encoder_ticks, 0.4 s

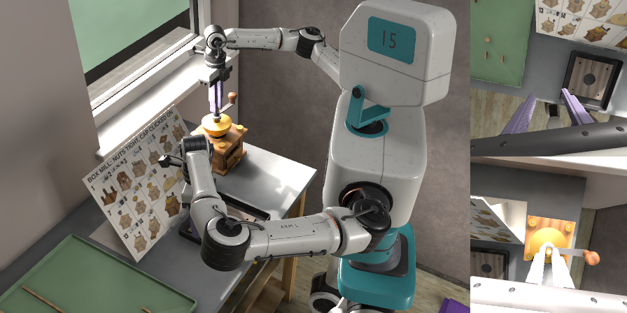R joints 100 50 -92 75 -85 97 44, 541 -354 222, 0 1 -100, -32 -95 -1, 16. L joints 104 35 -98 102 -79 87 69, 450 139 197, 0 0 -100, 5 -100 0, 61. Torso joints 382. Base. Camera 140 1009 1215, 18 -74 -65, -97 -24 0
3184,2614,1002,2899,1079,3147,2550,16,3227,2450,931,3206,1148,3043,2827,61,382,0,0,2048

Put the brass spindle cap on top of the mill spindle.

3168,2615,999,2898,1074,3131,2546,0,3226,2447,930,3202,1148,3043,2826,61,381,0,0,2048
